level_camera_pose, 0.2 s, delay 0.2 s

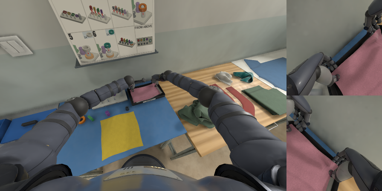R 99 620 610, -5 100 7, -49 -8 87, 21, tips 15 29 124, 21 64 125, 4 65 126, -12 65 122, -28 67 109. L -92 619 553, 2 100 0, 17 -1 -99, 20, tips 15 -29 125, 21 -64 126, 4 -64 125, -12 -65 121, -28 -67 109. Base. Head 0 52. Camera 659, 0 79 62, 100 0 0
R525655403495600507451492587021t500500500i500500500m500500500r500500500l500500500 L477655388502600500517499401020t500500500i500500500m500500500r500500500l500500500 B500500500 E500500

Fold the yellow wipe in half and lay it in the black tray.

R525647401495600507451492587040t500490500i500510500m500510500r500510500l500510500 L478646386502600500517500401040t500510500i500490500m500490501r500490500l500490500
